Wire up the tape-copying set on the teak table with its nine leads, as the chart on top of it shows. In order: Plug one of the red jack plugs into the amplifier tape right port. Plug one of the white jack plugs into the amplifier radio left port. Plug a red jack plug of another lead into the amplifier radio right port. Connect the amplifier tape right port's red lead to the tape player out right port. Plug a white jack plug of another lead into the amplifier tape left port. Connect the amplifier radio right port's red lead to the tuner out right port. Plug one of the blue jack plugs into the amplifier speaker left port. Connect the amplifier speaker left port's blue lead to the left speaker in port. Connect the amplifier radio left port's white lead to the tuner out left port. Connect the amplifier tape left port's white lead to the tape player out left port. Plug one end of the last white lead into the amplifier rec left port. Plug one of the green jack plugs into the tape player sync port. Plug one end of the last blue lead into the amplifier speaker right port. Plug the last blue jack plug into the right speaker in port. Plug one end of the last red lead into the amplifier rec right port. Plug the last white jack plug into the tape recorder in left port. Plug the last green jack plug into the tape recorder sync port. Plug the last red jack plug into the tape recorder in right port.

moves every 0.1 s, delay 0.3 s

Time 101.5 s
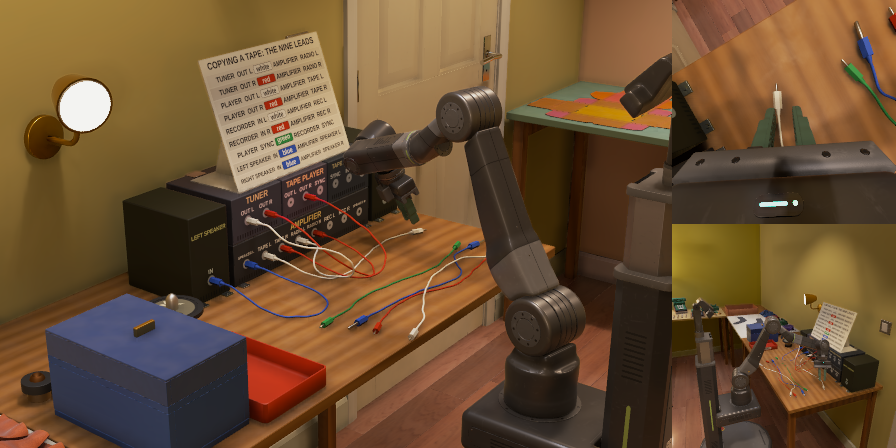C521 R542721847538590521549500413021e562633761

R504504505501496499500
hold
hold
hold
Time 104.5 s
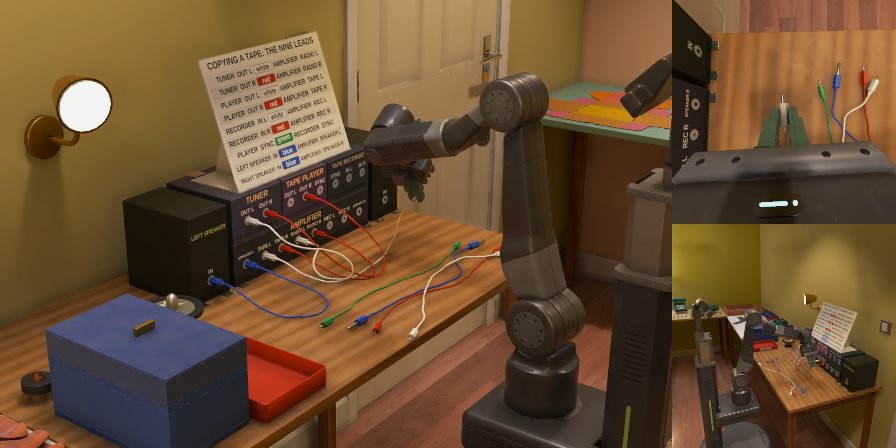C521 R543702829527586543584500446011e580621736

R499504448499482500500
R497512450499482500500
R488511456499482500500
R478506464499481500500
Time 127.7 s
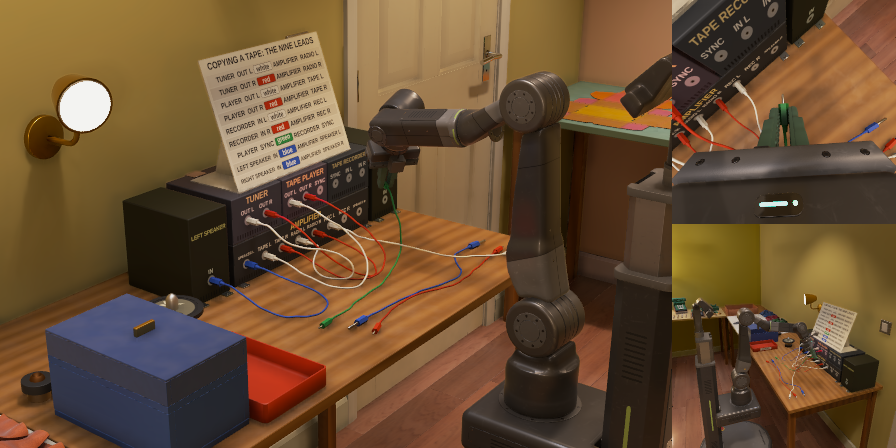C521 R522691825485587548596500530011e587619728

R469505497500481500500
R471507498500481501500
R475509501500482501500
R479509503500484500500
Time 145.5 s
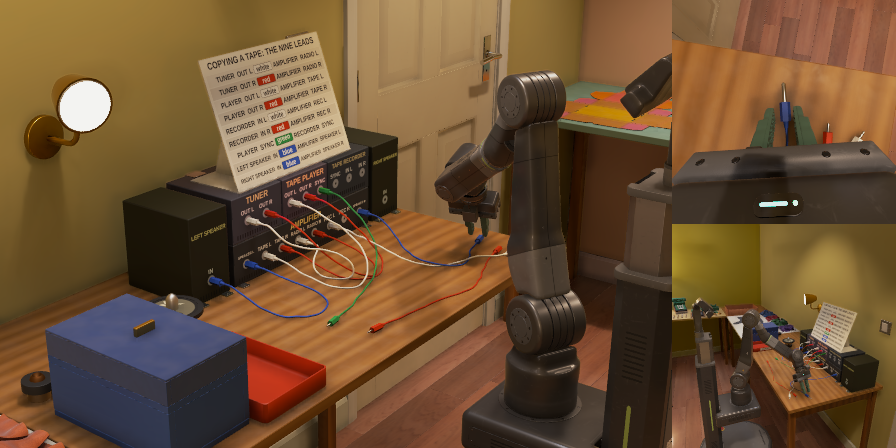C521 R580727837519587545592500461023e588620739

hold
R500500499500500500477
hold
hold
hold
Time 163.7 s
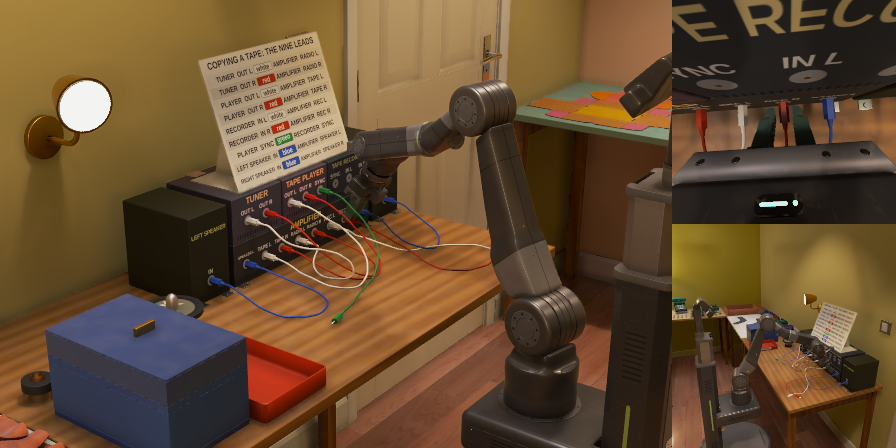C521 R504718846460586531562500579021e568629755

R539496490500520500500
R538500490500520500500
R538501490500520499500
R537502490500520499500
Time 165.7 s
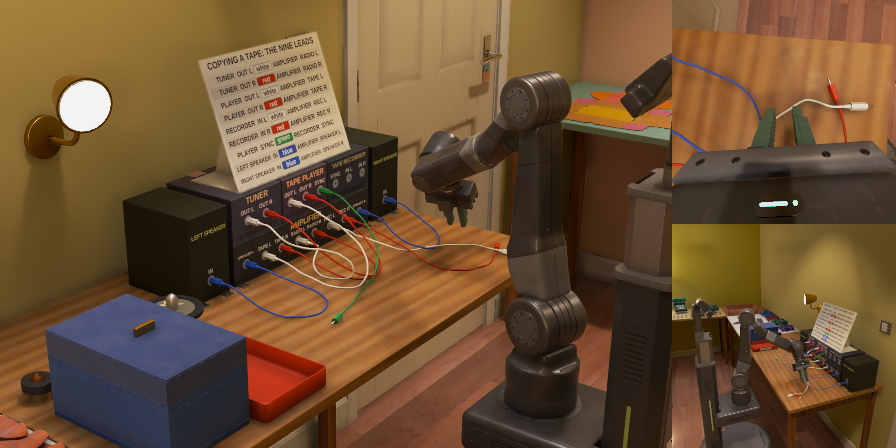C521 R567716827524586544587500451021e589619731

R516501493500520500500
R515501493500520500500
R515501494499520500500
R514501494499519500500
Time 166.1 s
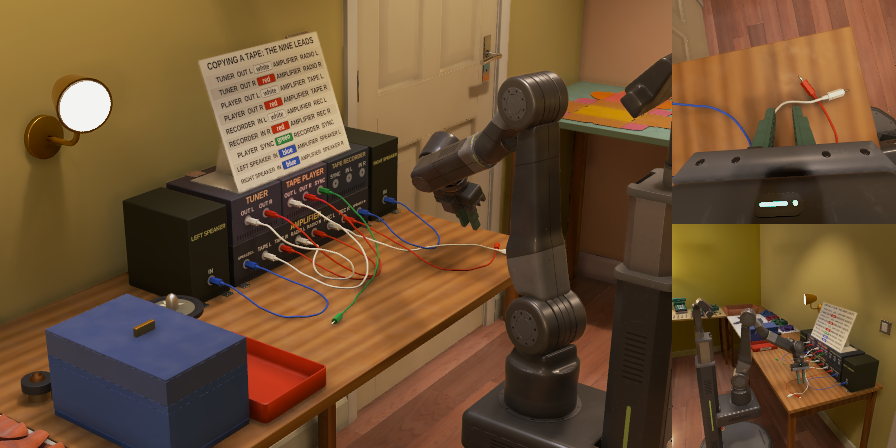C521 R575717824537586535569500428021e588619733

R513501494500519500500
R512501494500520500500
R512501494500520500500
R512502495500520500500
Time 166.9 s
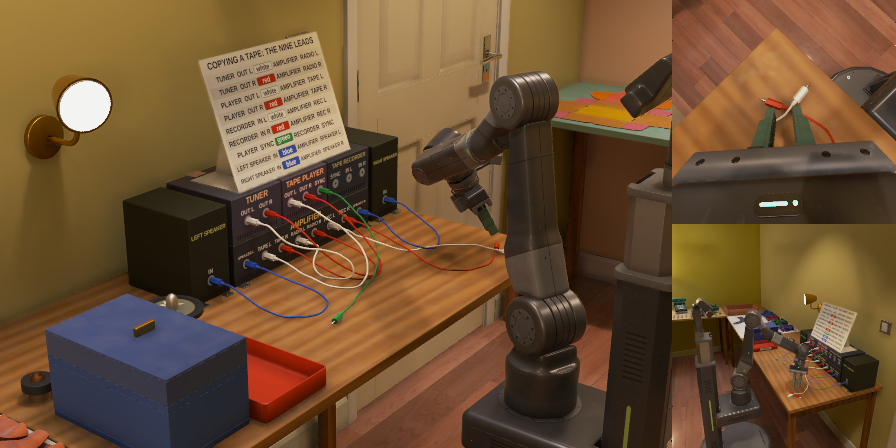C521 R586718820549587510521500402021e585621740

R508503495500520500500
R507503496500520500500
R506504497500520500500
R504505497500519500500
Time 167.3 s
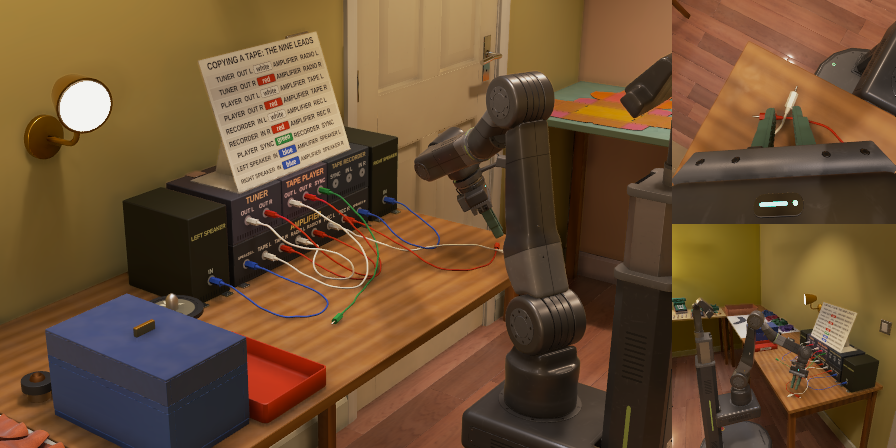C521 R590720818549587494488500401021e584622745

R504505496500517500500
R503503497500512500500
R501502498500508500500
R500501499
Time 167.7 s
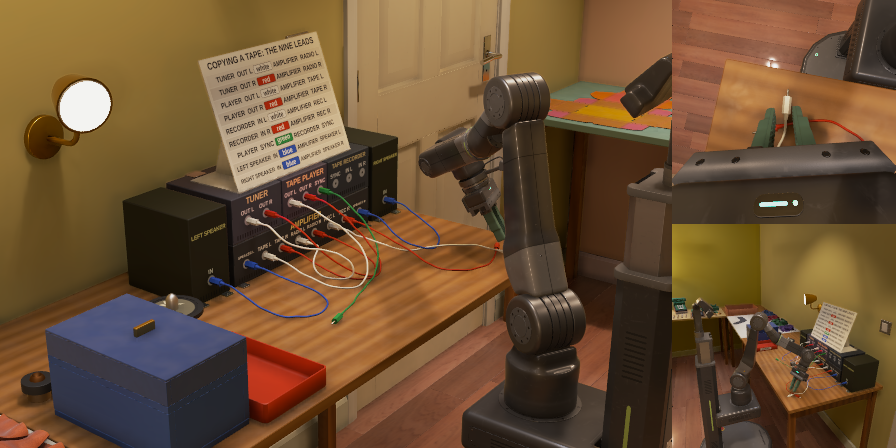C521 R592722817546587480460500408021e583624751

hold
hold
R502506497500501500500
R504514496500502500500
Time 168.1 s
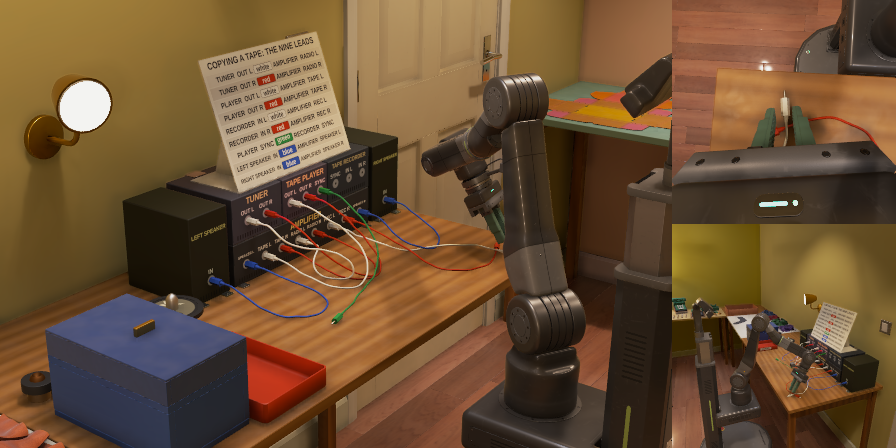C521 R593723816543587475451500413021e583625753

R505517495500502499500
R505515496
R503508497500501500500
hold
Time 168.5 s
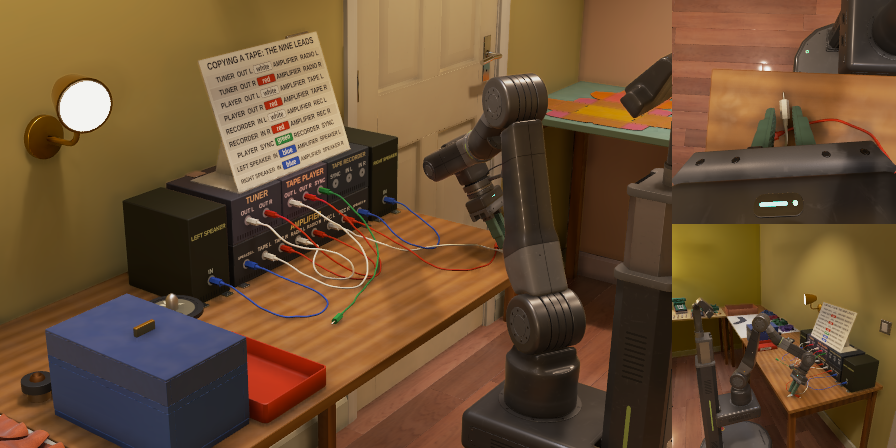C521 R594727815543587474450500414021e583625754

R500500499
R500500499500500500479
hold
hold
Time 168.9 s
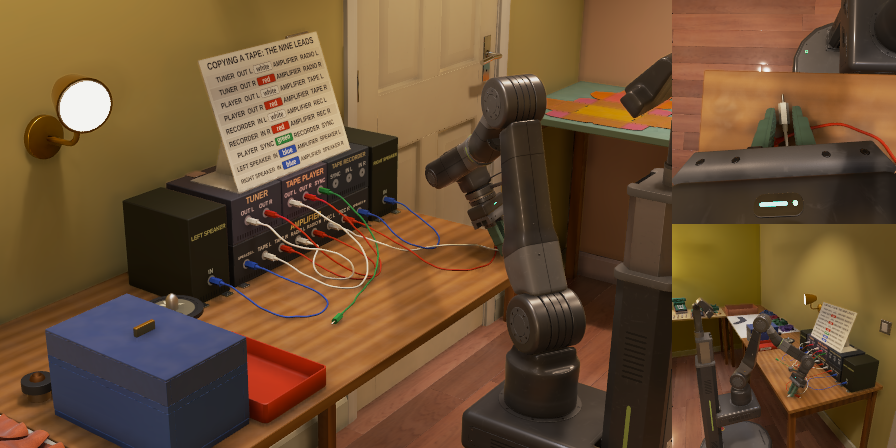C521 R595730815543586474449500414021e583626756

hold
hold
hold
R500498500
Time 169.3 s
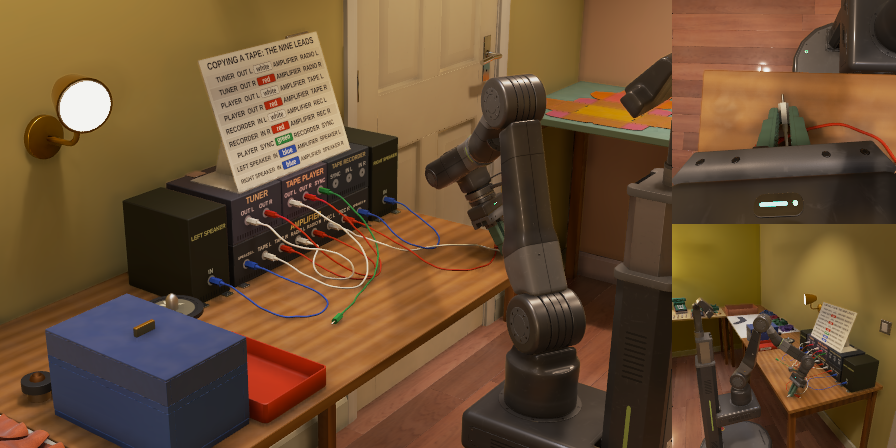C521 R595730814543586474449499414012e583626756

R499492500501497500500
R498485501501494500500
R494481502500488500500
R489480504499483499500
R485481505500481499500
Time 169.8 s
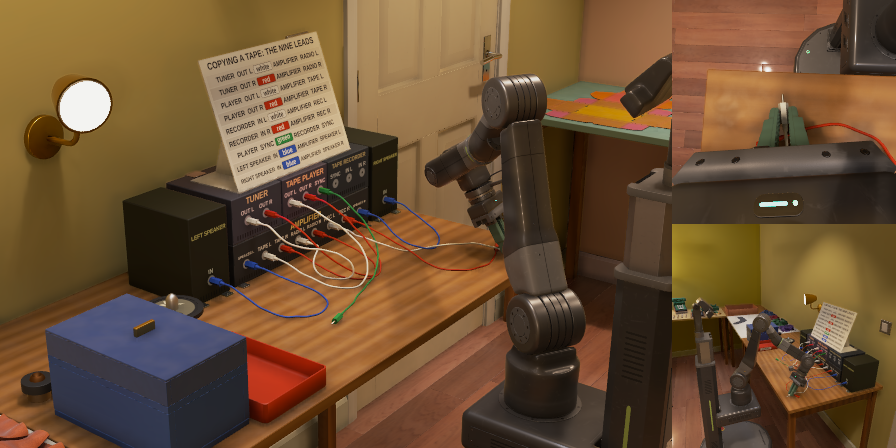C521 R595729815543586475450500413011e583625755

R483482506500480500500
R483482506500480500500
R482483507500480499500
R481484507500481499500
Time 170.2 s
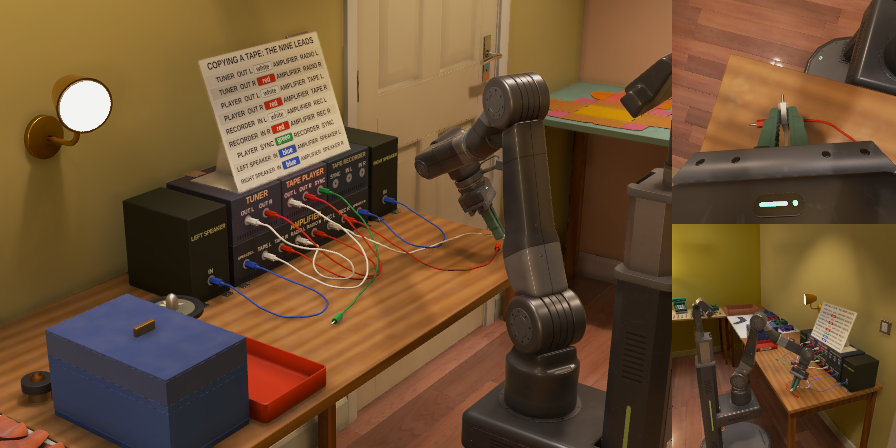C521 R589720817549586487473500404011e583624749

R480485507500481500500
R480485507500480500500
R481485508500480499500
R481486508500480499500
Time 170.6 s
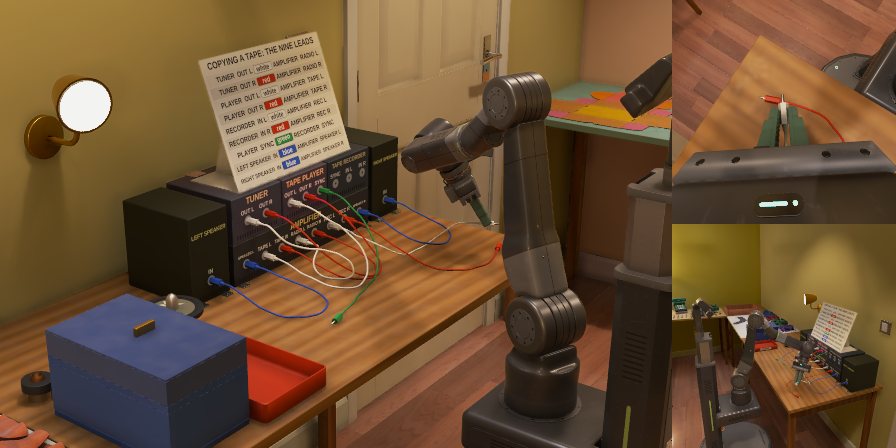C521 R582713820552586501502500400011e582622744

R480487507500480500500
R480486507501481500500
R480487507501481500500
R481488508500480500500
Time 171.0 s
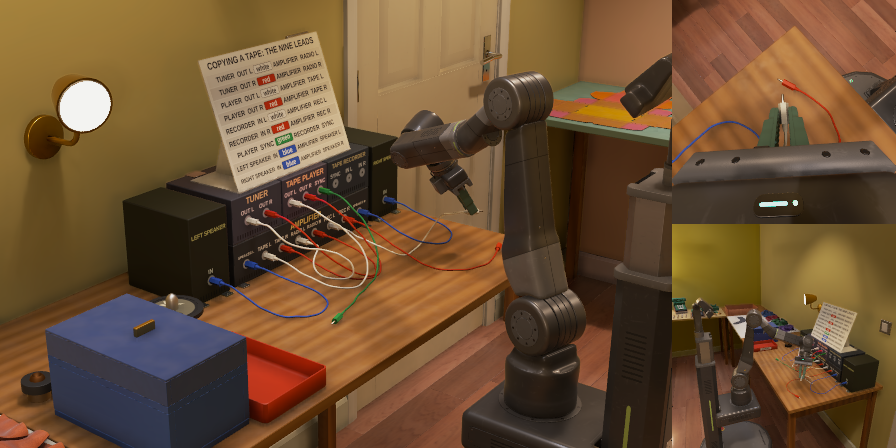C521 R573707824550585516532499405011e582621740

R480488508500480500500
R480488507501480500500
R480489507501480500500
R480489507501480500500
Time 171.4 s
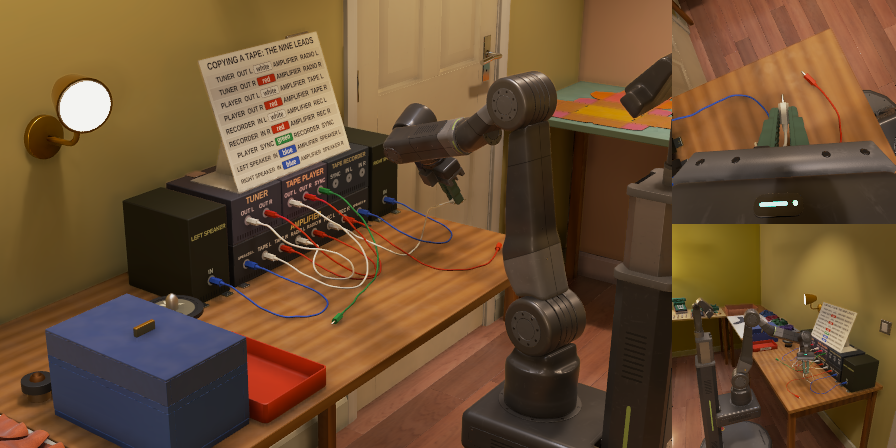C521 R564701827543585530558499418011e583620736

R480490508500480500500
R480491507500480500500
R480492507501481500500
R480492507501481500500
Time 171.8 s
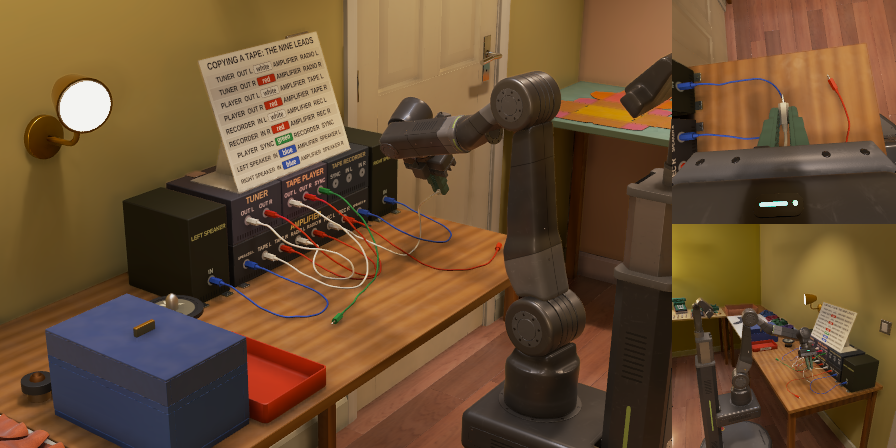C521 R557697830534584541577500436011e585620733

R481492507501480500500
R481493507501480500500
R480494506501480500500
R480495506500480500500
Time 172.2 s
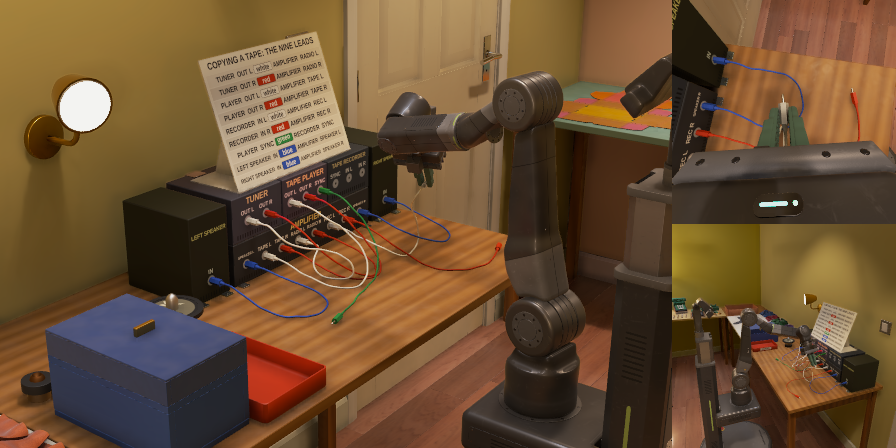C521 R548694833522584550592500461011e585620732

R480496506500480500500
R480497507501481500500
R480498507501481500500
R480499506501480501500
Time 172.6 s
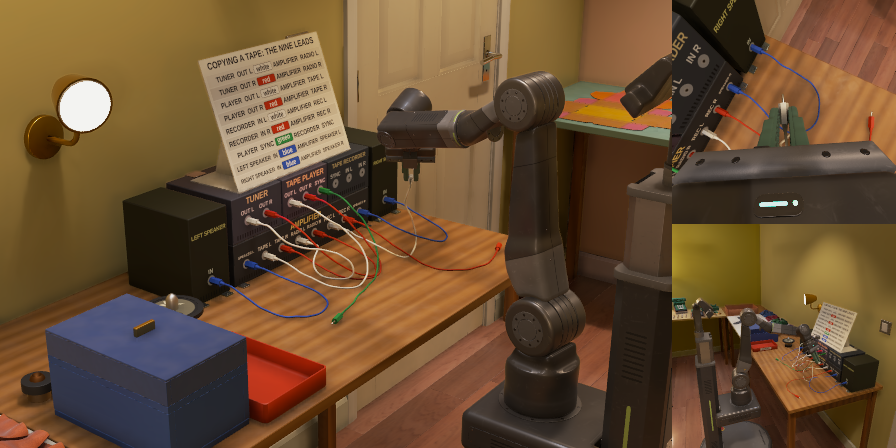C521 R538691837504584555600499493011e586619731

R480499506501480501500
R480500506500480500500
R480502506500480500500
R481503506501480501500
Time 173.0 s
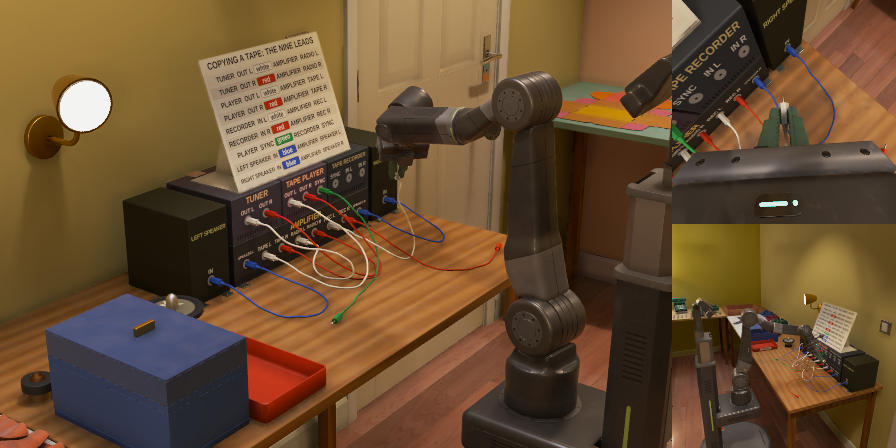C521 R531691840490583555598500518011e585620733

R481503506501480501500
R482505506500480500500
R482506506500480500500
R484506506501481501500
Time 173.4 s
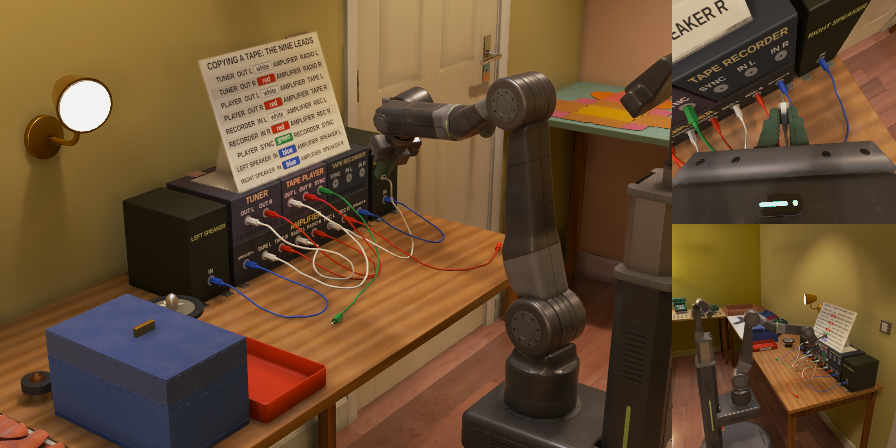C521 R521692843472582549587500549011e583620736

R486507505501482501500
R491505504500486501500
R495503503500491500500
R498501500500496500500
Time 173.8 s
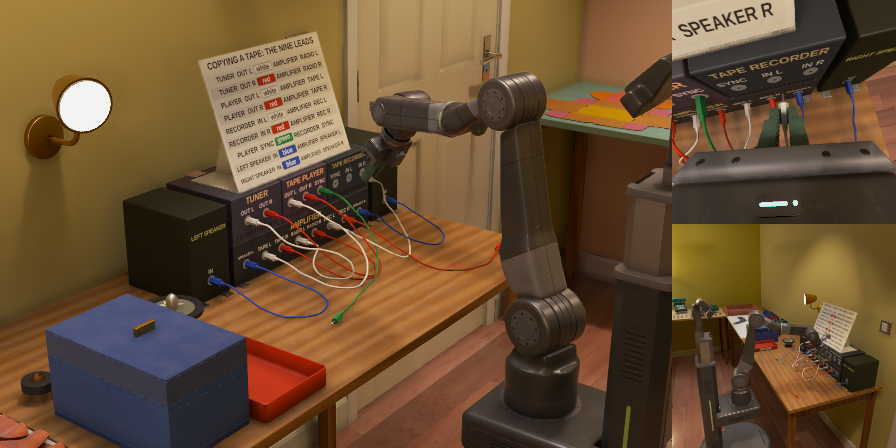C521 R514695846459582540569500572011e580622742

hold
R501499499
hold
R500499500
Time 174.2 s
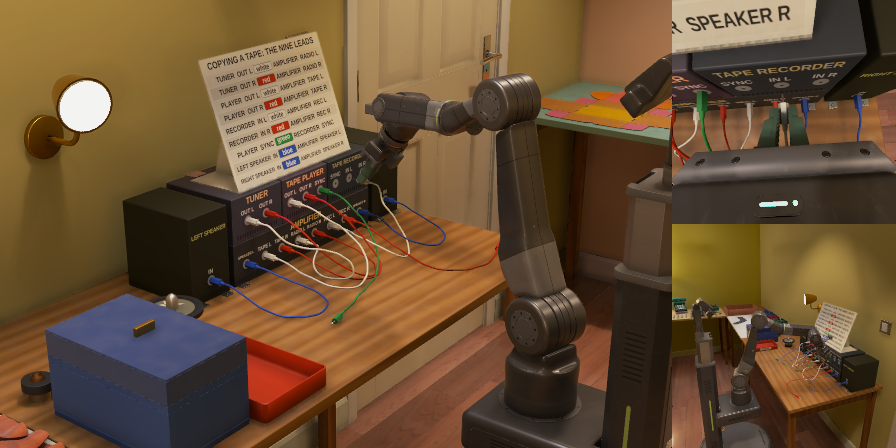C521 R511696847454582535561500579011e578623746

R496499503
R491500506501500500500
R490500507
R491499506
R491500507501500501500
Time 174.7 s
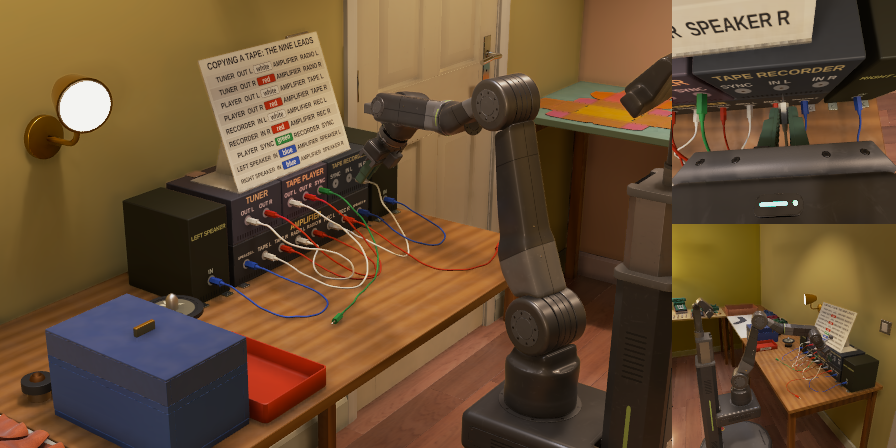C521 R510696848454582535561500579011e577624747

R489499508502500503500
R488499509
R486499511503500504500
R488499509
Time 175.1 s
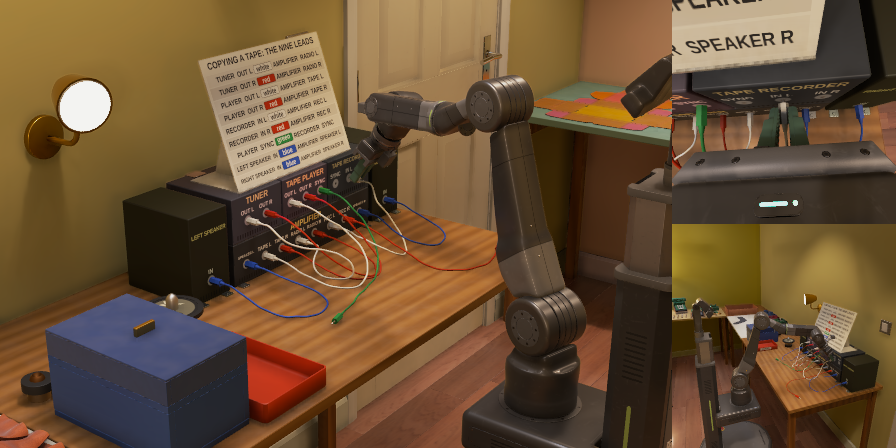C521 R507696850454582535560500580011e575625749

hold
hold
R492499507503501503500
R495499505502501502500
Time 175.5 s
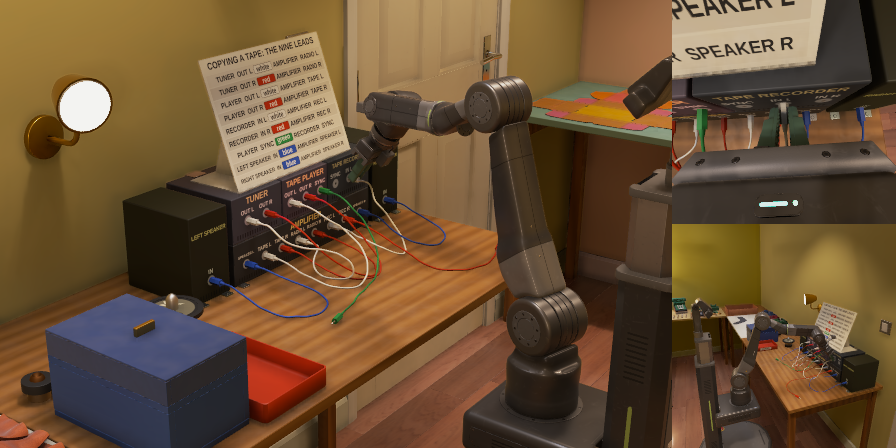C521 R506696851454582534560501580011e574626751

R497499502502500501500
R499500501501500500510
R499500500
hold
hold
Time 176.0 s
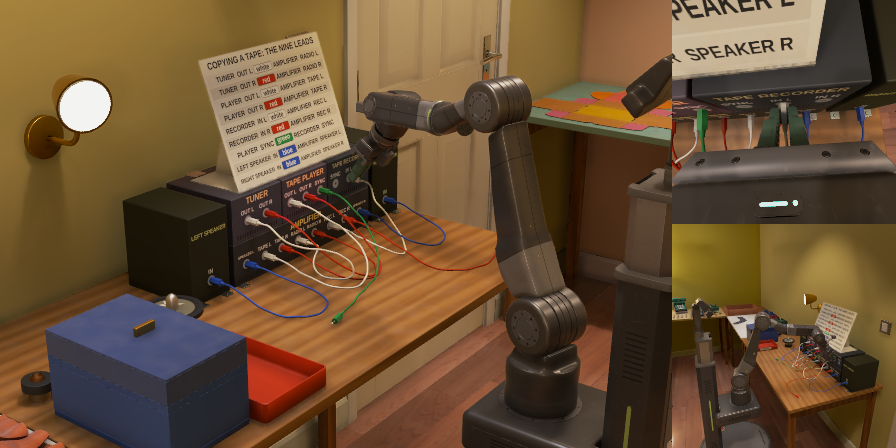C521 R506696851454582534561501579011e574625750

hold
hold
hold
R501499499
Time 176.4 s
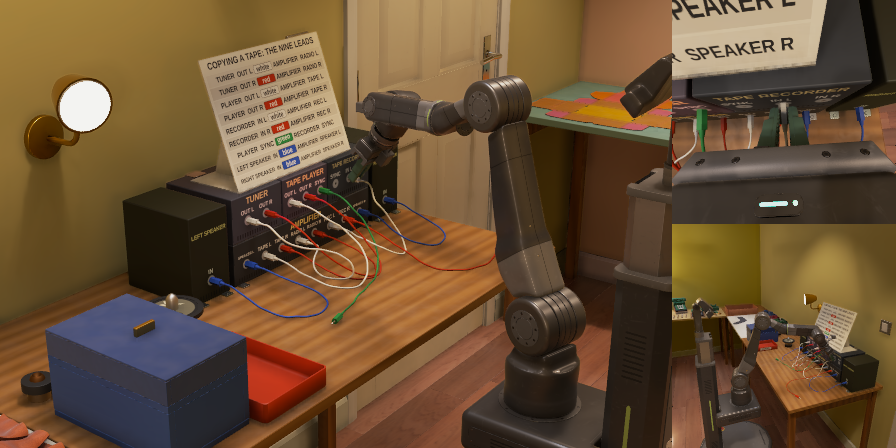C521 R506696851454582535561500579011e574625750

R502497498
R504490495500499500500
R507483490500496500500
R508481475500491499500
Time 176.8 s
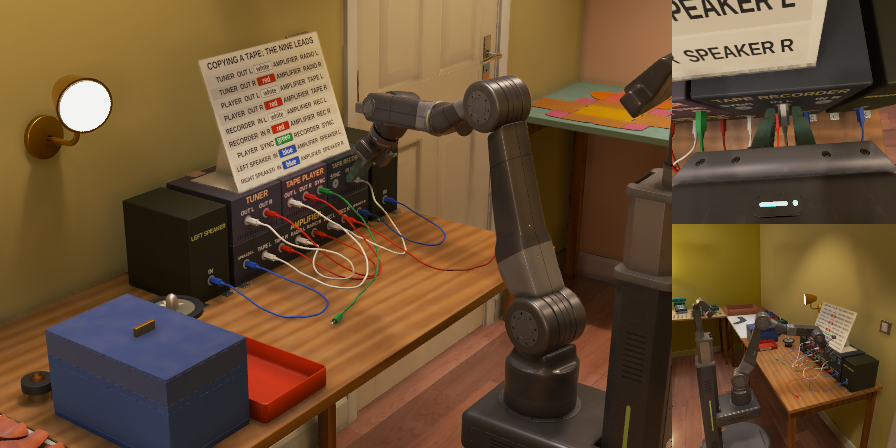C521 R506696851454582535561500579021e574625750

R508484460500486499500
R505491452500482499500
R502498450499481499500
R500503451499481499500
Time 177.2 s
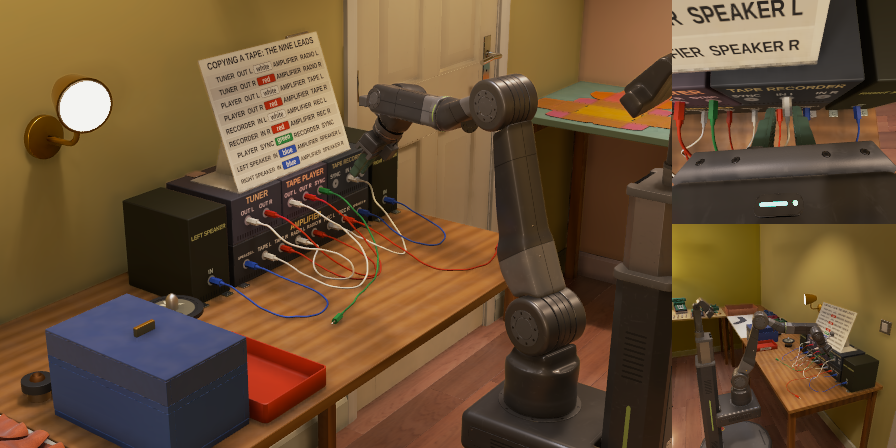C521 R508691846452582532555500583021e578623746

R499504453499481499500
R498506456499481499500
R498508457499481499500
R498508458500481499500
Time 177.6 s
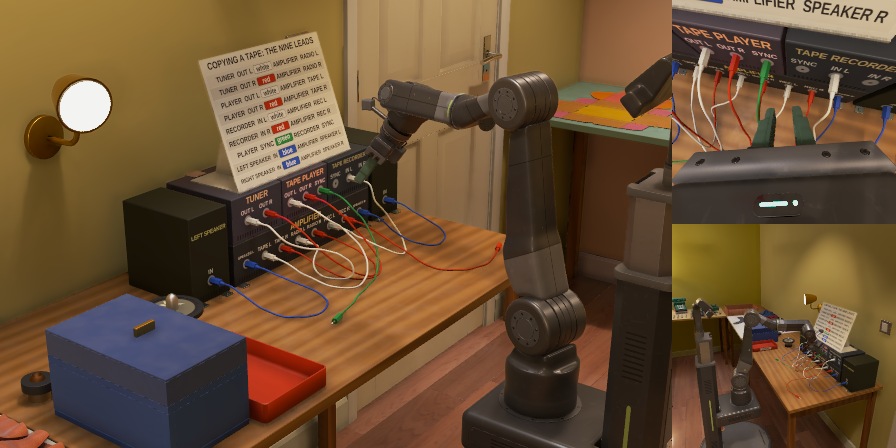C521 R509690826447583518531500595021e585620735

R497508459500481499500
R496509460499482499500
R496511461499482499500
R496511460500481499500
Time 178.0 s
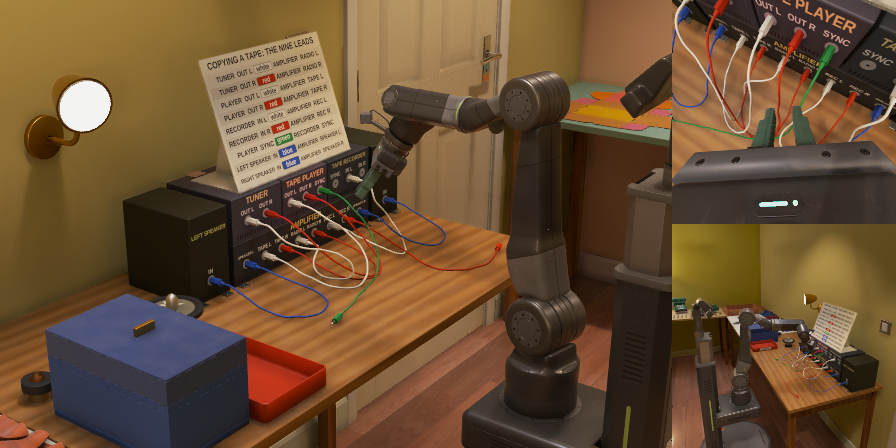C521 R508693807445584503504500600021e589619729

R495511459500481499500
R495513458500481499500
R494514458500481499500
R494515457500481499500
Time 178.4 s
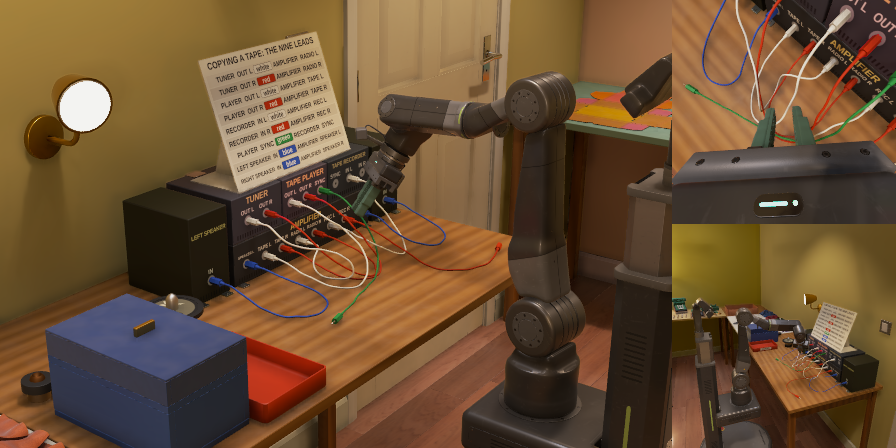C521 R506697791448584488477500597021e590619726

R494515456500482500500
R494517454500482500500
R493518453500481499500
R492519453500481499500
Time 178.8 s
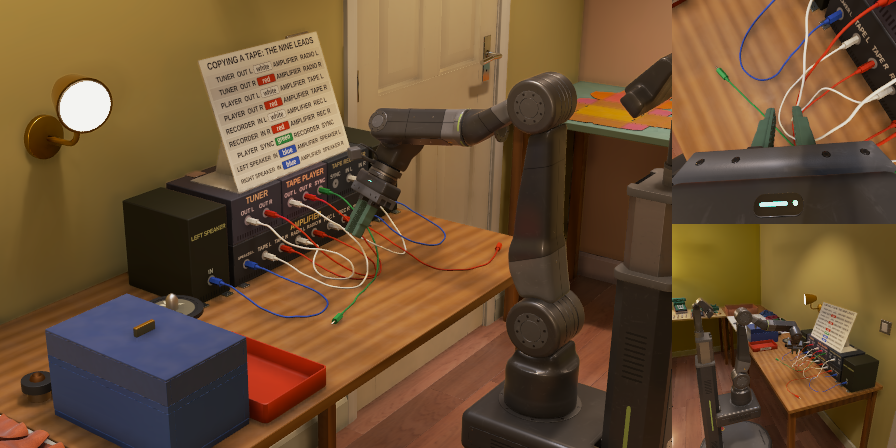C521 R504702775453585476454500589021e590618725

R492520454500481499500
R494520458501482500500
R495520463501482500500
R496517472500482500500
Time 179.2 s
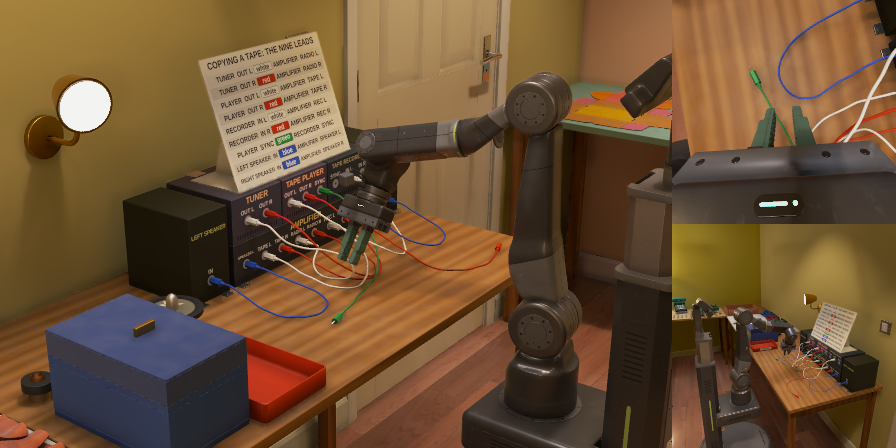C521 R501711753464586463429500570021e588619724

R497515481500484499500
R498510490500488500500
R499505495500492500500
hold
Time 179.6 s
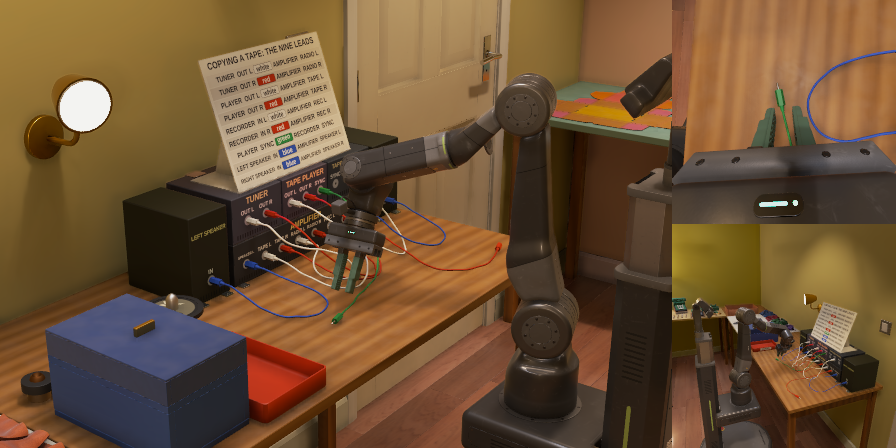C521 R498720737476586456413500549021e582619724

R501500500500499500500
hold
hold
hold
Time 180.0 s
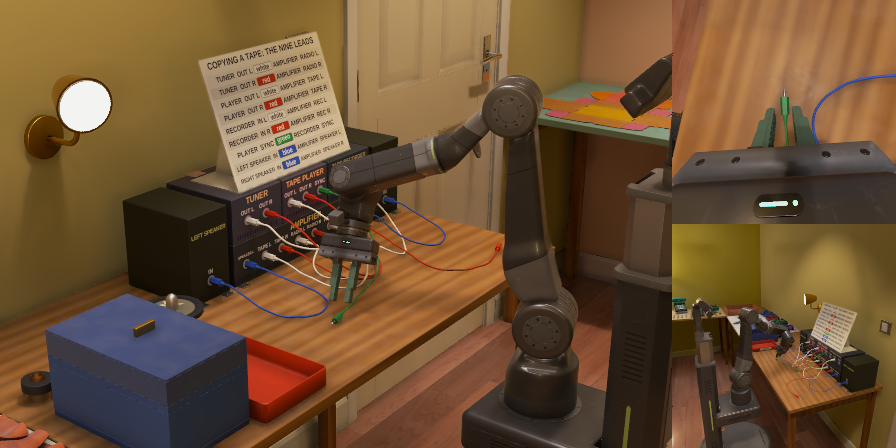C521 R497723734482587453407501537021e577620725

hold
hold
R500500501
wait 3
R500507497500501500500
R498515494500502500500
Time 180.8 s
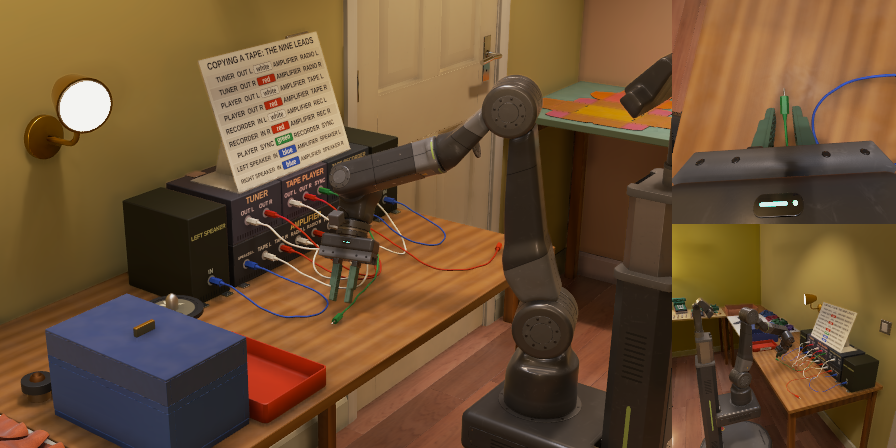C521 R497723734482587453407500537021e577620725

R497518492500503500500
R498516493
R499509496
hold
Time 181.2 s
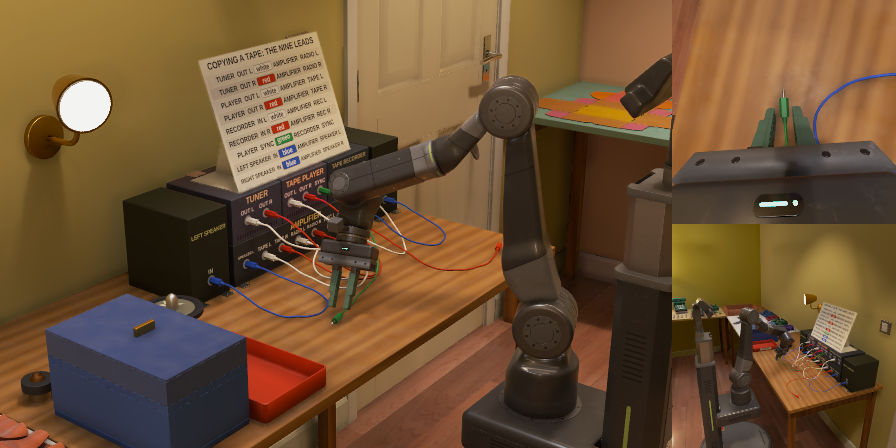C521 R497727733481587454408501539021e576621726

hold
R501500500500501500479
hold
hold
hold
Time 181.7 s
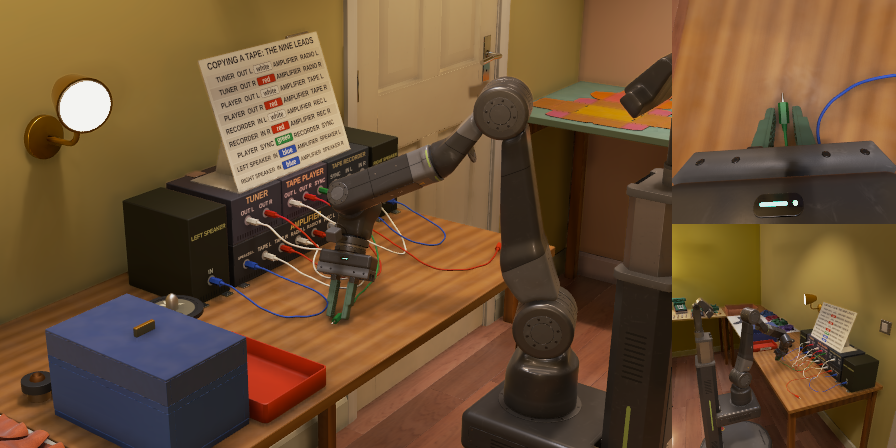C521 R496730731480587454408500540021e573621726

hold
hold
R501497500
R501489503500502501500
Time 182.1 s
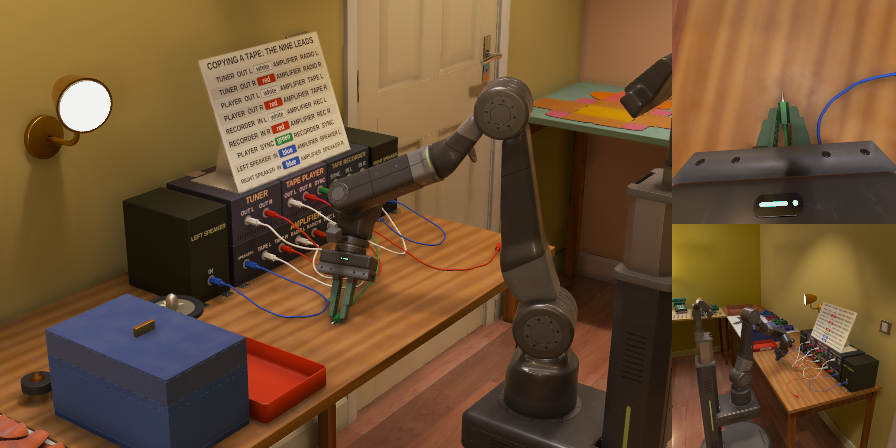C521 R496730731480587454409501541012e573621726

R502480508500505501500
R504472520500511500500
R505468533500516500500
R506468541500519500500
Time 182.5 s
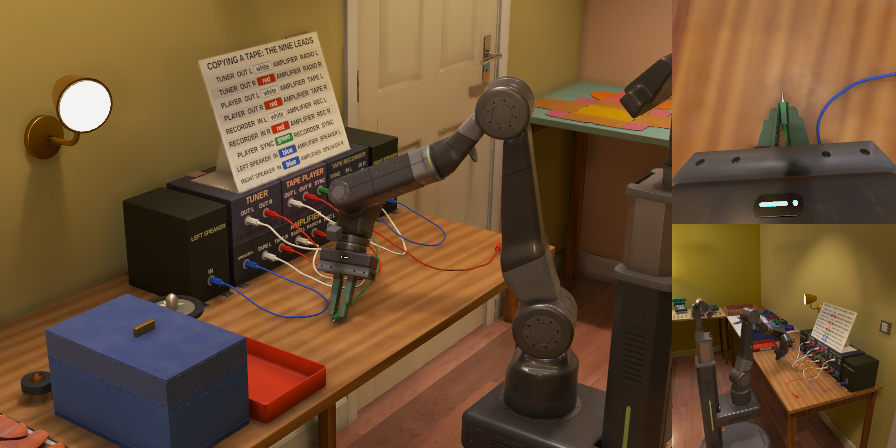C521 R496729732479587454409500542011e575621725

R507470544500519500500
R506472545500519500500
R506473546500519500500
R505475545500519500500
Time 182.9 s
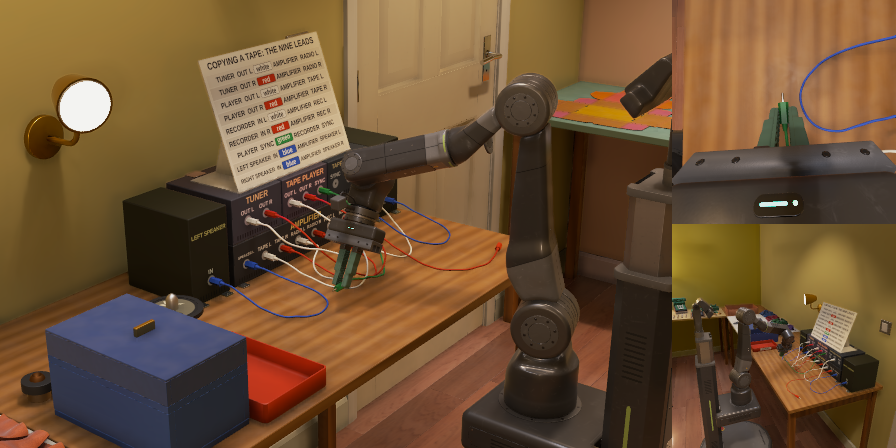C521 R498716744470586460420500560011e585619724

R505476544501519500500
R505478543501519500500
R505479542500520500500
R505481542500520500500
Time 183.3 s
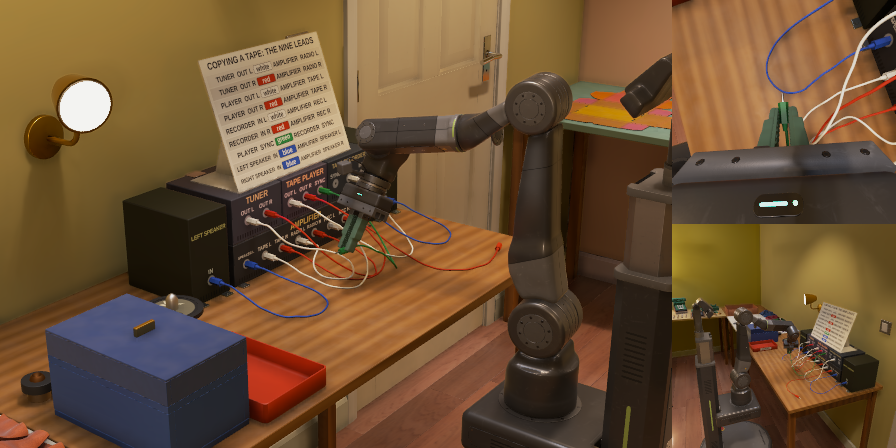C521 R501704763460586469440500580011e589619724

R505483541500519500500
R504485540500519500500
R504487539501519500500
R504489539501519500500
